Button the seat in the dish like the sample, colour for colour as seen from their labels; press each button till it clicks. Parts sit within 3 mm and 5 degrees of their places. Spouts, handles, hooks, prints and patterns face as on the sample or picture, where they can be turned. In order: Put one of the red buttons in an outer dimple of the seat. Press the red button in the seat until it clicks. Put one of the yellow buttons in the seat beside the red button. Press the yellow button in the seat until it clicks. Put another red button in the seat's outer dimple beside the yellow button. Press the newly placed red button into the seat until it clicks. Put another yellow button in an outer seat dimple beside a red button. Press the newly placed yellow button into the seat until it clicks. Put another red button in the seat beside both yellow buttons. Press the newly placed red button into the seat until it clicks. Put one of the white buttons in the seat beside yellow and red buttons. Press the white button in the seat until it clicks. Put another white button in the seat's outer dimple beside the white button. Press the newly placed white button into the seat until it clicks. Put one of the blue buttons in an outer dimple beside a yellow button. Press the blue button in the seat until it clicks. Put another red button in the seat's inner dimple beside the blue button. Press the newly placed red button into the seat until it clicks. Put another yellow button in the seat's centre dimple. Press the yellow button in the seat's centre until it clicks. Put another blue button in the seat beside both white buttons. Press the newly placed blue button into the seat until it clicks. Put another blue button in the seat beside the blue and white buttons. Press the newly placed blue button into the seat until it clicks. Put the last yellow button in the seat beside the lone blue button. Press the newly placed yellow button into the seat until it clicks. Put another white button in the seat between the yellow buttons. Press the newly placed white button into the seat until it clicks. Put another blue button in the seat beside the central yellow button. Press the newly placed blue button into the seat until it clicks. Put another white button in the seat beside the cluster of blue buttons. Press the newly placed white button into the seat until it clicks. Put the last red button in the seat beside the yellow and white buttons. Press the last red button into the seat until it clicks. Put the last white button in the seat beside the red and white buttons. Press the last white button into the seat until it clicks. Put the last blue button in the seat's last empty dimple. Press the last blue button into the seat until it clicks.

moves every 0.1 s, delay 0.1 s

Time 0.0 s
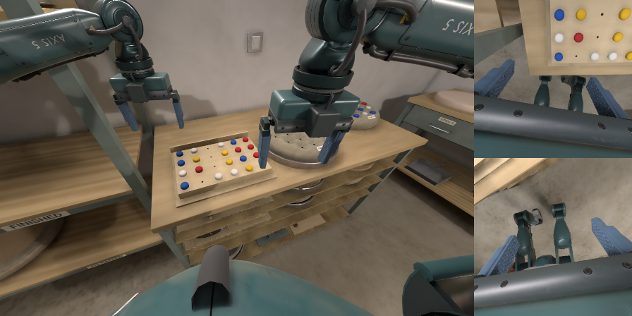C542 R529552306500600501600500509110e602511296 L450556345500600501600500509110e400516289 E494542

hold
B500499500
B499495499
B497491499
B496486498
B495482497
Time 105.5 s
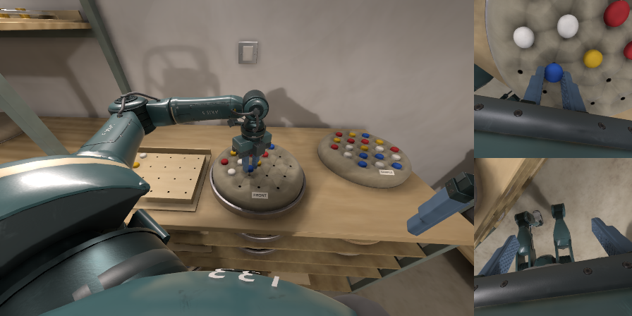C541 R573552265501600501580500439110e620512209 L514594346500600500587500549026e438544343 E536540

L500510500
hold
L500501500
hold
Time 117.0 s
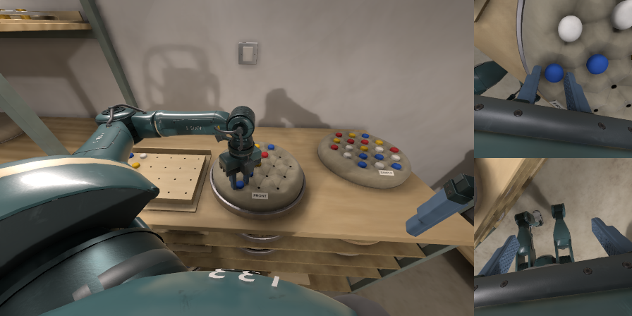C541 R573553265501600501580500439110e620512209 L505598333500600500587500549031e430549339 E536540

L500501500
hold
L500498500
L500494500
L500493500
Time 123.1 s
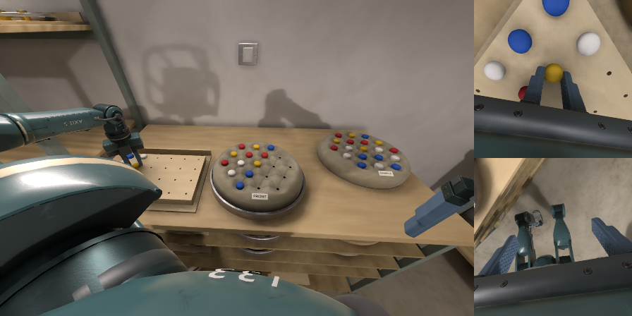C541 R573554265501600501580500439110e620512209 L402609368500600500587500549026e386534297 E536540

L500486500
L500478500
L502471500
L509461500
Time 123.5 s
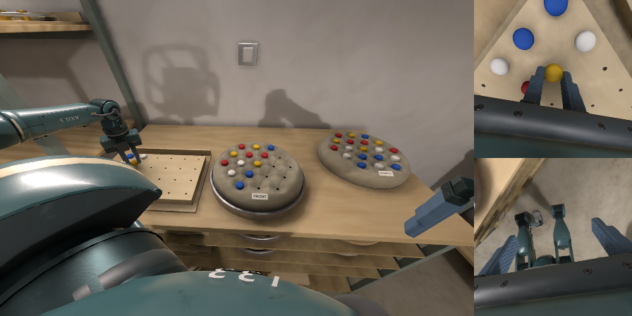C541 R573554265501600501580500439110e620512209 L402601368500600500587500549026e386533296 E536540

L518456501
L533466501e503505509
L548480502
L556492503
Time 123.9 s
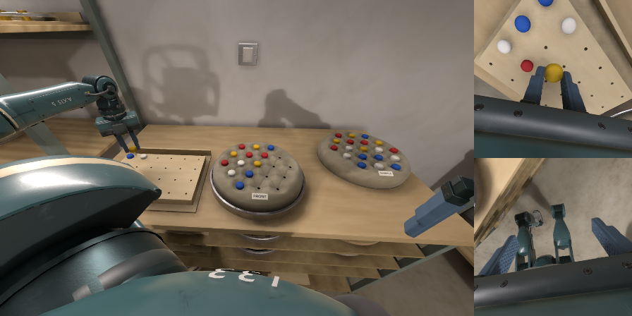C541 R573553265501600501580500439110e620512209 L412586368500600500587500549026e387534299 E536540

L557498503
L558501502
L558501502
L558501502
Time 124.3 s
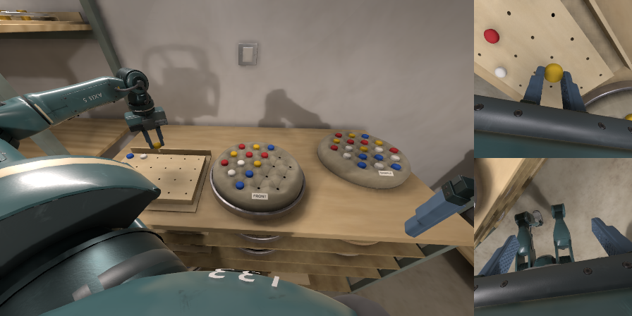C541 R573553265501600501580500439110e620512209 L437585369499600500587501549026e393537310 E536540

L557500502
L557500502
L558500502
L557500503
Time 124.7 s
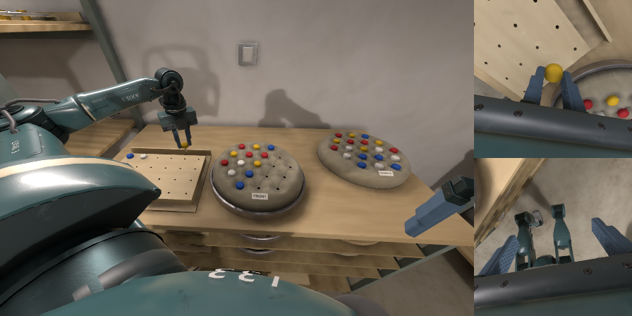C541 R573553265501600501580500439110e620512209 L461585369500600500587501549026e405542324 E536540

L558500503e538507531
L557501502
L558500502
L558501502
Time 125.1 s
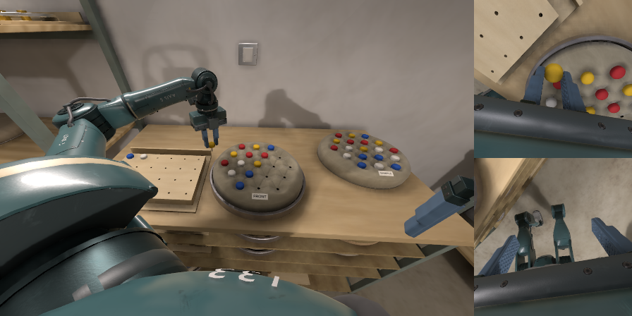C541 R573554265501600501580500439110e620512209 L486585369500600500587501549026e423545337 E536540

L557500502
L557500502
L557500502
L558500502
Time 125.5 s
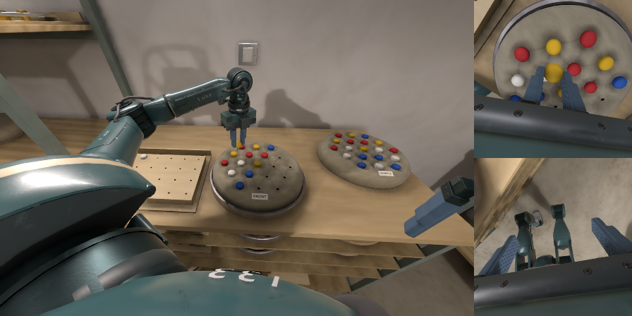C541 R573554265501600501580500439110e620512209 L510585370500600499587501549026e445547344 E536540

L557500502
L557501502
L555501502
L546504501
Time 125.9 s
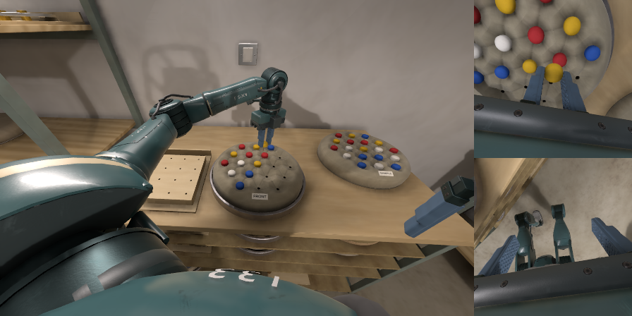C541 R573554265501600501580500439110e620512209 L535585370499600499587501549026e469546344 E536540

L533506501
L516506502
L505502501
hold
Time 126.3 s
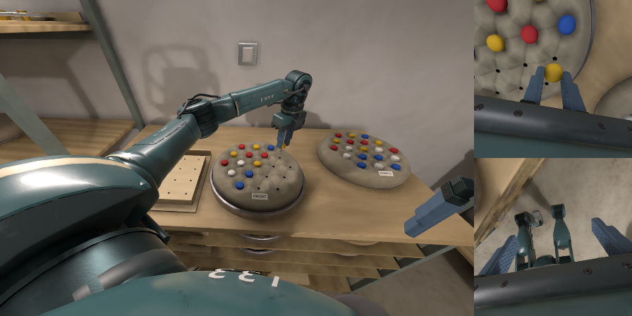C541 R573554265501600501580500439110e620512209 L547587370500600500587500549026e478545342 E536540

L500500500
L500501500
L500507500
L500514500
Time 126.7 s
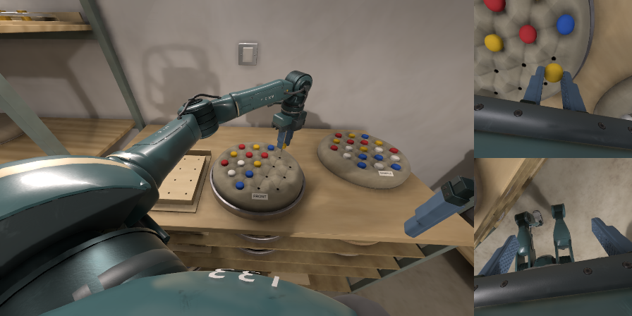C541 R573554265501600501580500439110e620512209 L547588370500600500587500549026e478546342 E536540

L500517500
L500516500
L500515500
L500514500
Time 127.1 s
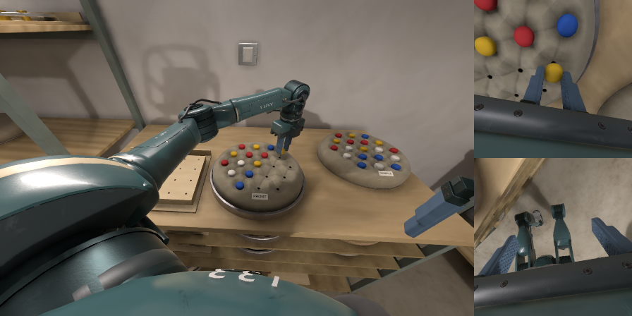C541 R573554265501600501580500439110e620512209 L547595370500600500587500549026e478549342 E536540

L500511500
L500510500
hold
L500502500
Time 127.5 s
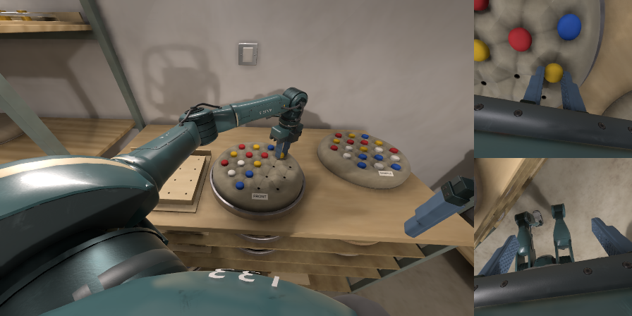C541 R573554265501600501580500439110e620512209 L547599370500600500587500549026e477551342 E536540

hold
hold
L500500500500500500510
L500500500500500500505
hold
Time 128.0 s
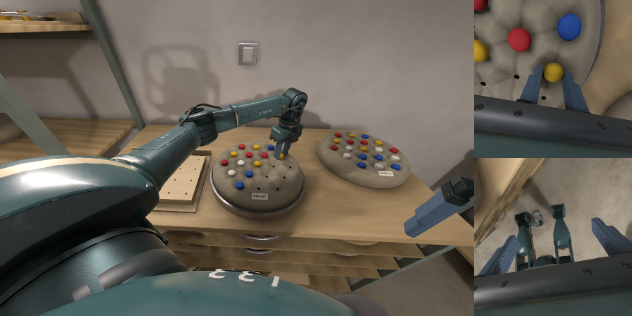C541 R573554265501600501580500439110e620512209 L547599370500600500587500549032e477551342 E536540

hold
L500498500
L500495500
L500493500
L500495500
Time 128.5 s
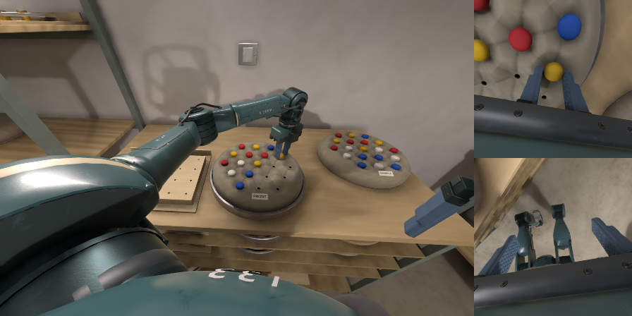C541 R573554265501600501580500439110e620512209 L547597370500600500587500549031e477550342 E536540

hold
hold
L500500500500500500483
hold
hold
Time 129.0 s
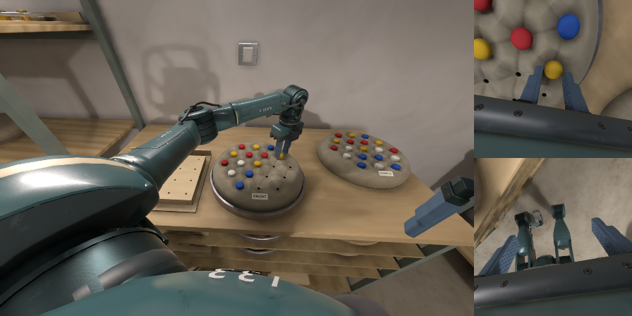C541 R573554265501600501580500439110e620512209 L547596370500600500587500549025e477550342 E536540

hold
hold
hold
L500504500
L500511500
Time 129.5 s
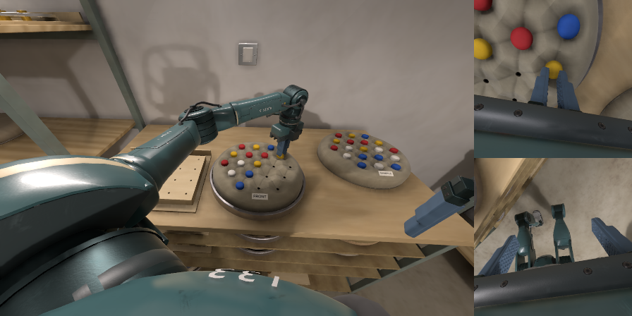C541 R573554265501600501580500439110e620512209 L547597370500600500587500549014e477550342 E536540

L500517500
L500524500
L499527500
hold
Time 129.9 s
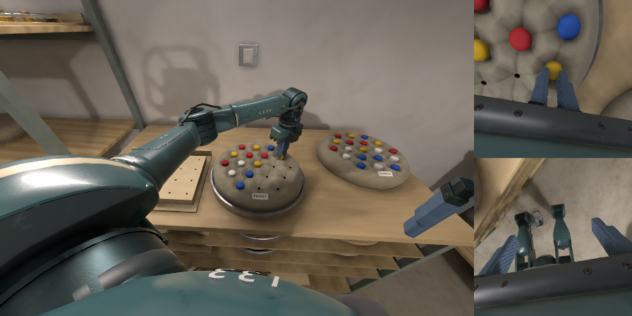C541 R574554266501600501580500439110e621512210 L547598371502600501587498549013e478551343 E536540

L499527500
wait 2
L500511500
L497497499498500502528
L485488496
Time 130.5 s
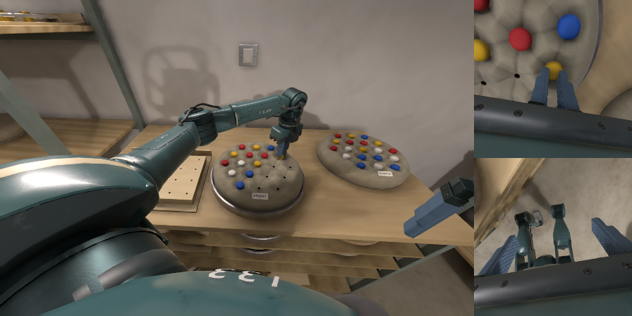C541 R573554265501600501580500439110e621512209 L547597371500600500587500549014e477550342 E536540

L469483491
L457488488
L450497487
L447500486
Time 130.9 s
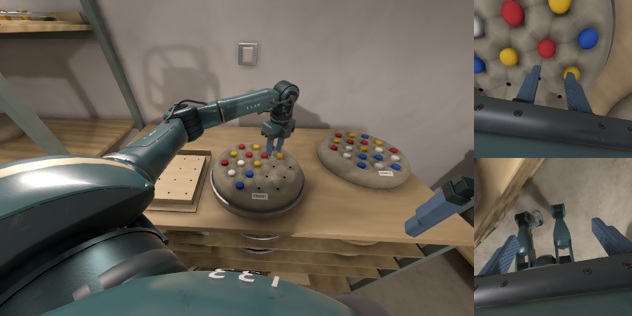C541 R573553265501600501580500439110e620512209 L533593367500600500587500549041e459550345 E536540

L447500485
L447500485
L447501486500500500500
L448501486
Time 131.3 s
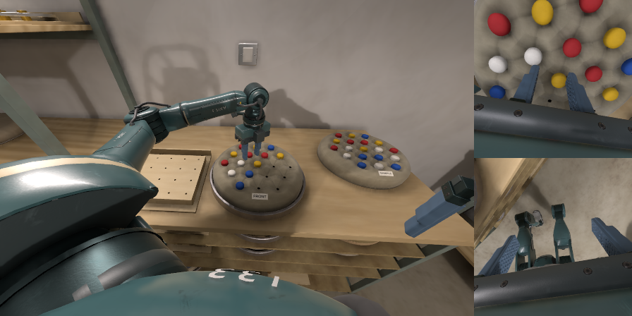C541 R573553265500600501580500439110e620512209 L510593361500600500587500549041e435550341 E536540

L447501485
L447500486
L447500486
L448500486
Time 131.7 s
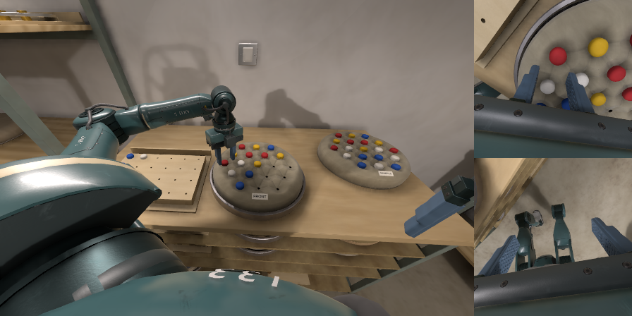C541 R573554265500600501580500439110e620512209 L487593355500600501587499549041e413546331 E536540

L447501486
L447501485
L447500485
L447500486
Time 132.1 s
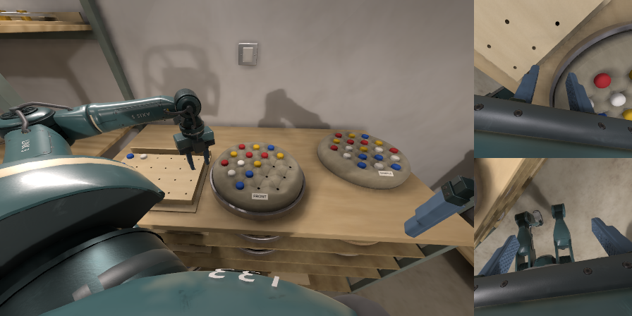C541 R573554265500600501580500439110e620512209 L468593350500600500587500549041e399540318 E536540

L447500486e472482450
L447501485
L447501485
L447501486
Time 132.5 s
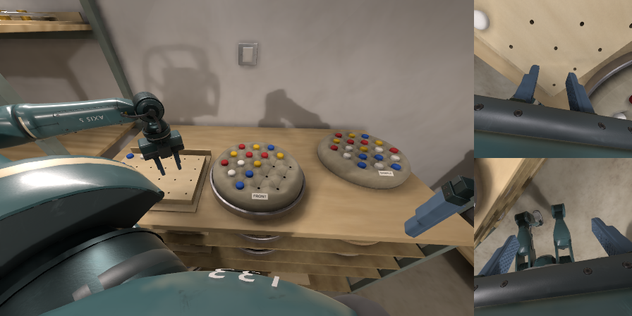C541 R573553265501600501580500439110e620512209 L442594344500600500587500549041e385530292 E536540

L448503486
L450509486e494493458
L453515487
L469522492
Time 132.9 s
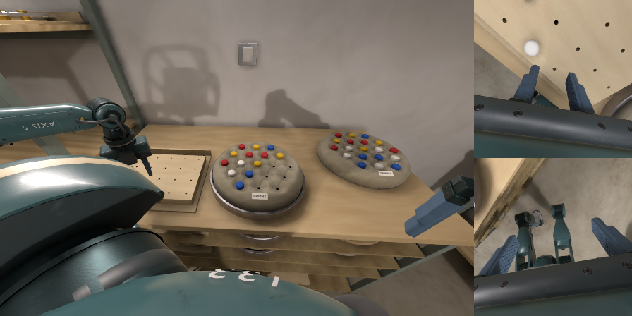C541 R573554265501600501580500439110e620512209 L420596338500600500587500549041e382526274 E536540

L485525496
L496517499
hold
hold
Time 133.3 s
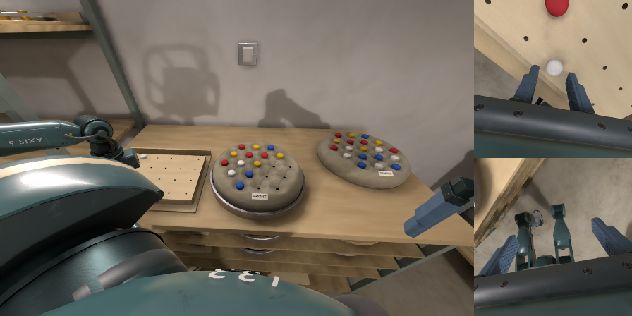C541 R573554265501600501580500439110e620512209 L414604337500600500587500549041e382526273 E536540

hold
hold
hold
L501508501500500500497
L502514501
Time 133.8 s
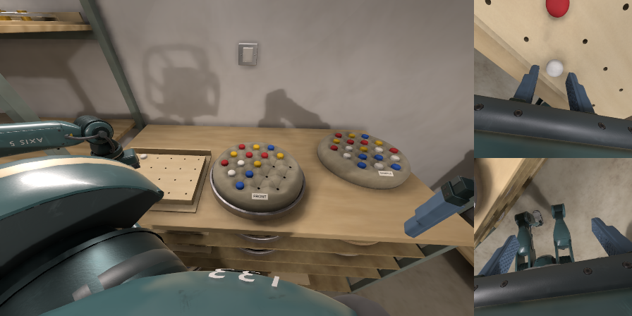C541 R573554265501600501580500439110e620512209 L414605337500600500587500549041e382526274 E536540

L502513501
L500507500500500500461
hold
L500500500
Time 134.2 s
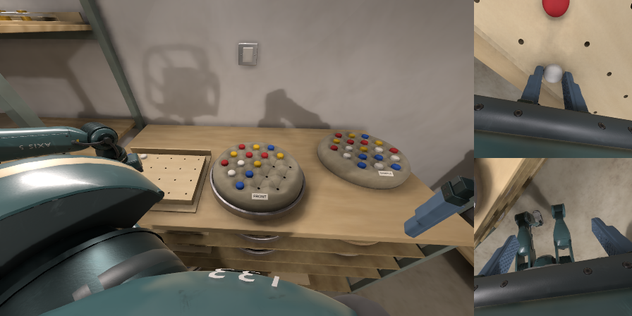C541 R573554265501600501580500439110e620512209 L415609337500600500587500549027e382526275 E536540

hold
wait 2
L500498500
L500493500
L500486500e499502493
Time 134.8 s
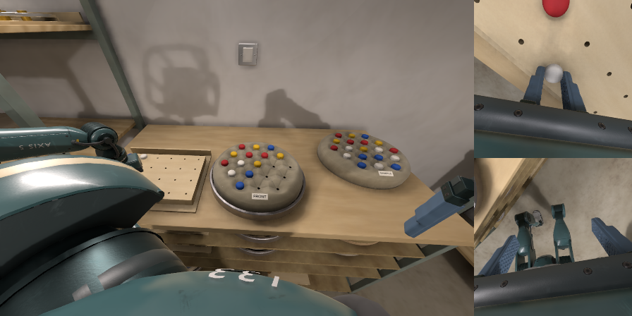C541 R573554265501600501580500439110e620512209 L415608337500600500587500549026e382526275 E536540

L500478500
L501471500
L507462502
L516457503
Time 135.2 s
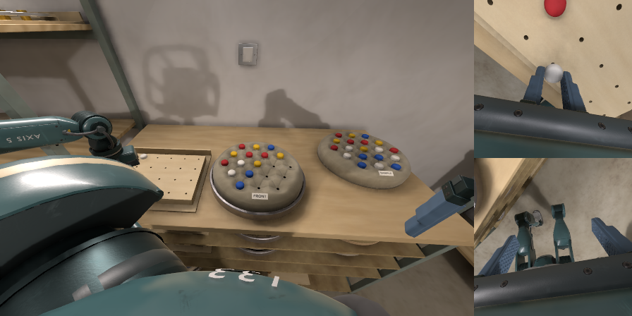C541 R573553265501600501580500439110e620512209 L415598337500600500587500549026e382525272 E536540

L531465506
L544478508e502506532
L551490510e504511542
L554497511
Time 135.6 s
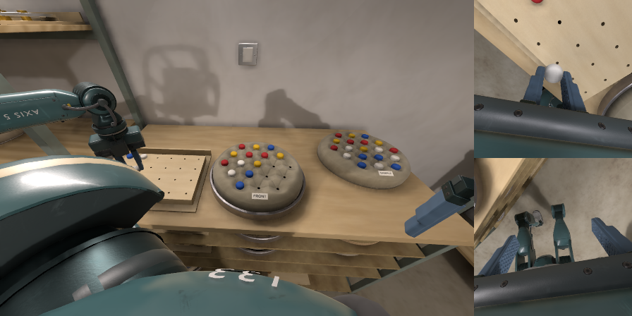C541 R573553265501600501580500439110e620512209 L429585339499600500587501549026e383526283 E536540

L555500511
L555501511
L554501510
L554501510
